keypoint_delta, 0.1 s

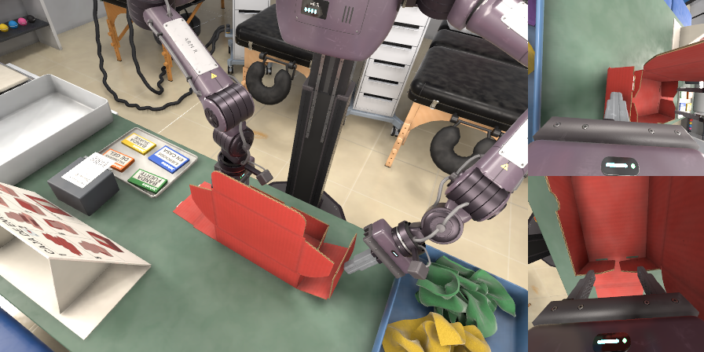R -37 644 525, 0 100 0, -52 0 -85, 78. L 228 639 349, -64 77 -4, -70 -57 43, 0. Base. Camera 1508, 4 72 69, 100 -6 0

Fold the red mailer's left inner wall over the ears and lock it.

R500507501502499504497500496 L480490517471476509527520474 B500500500
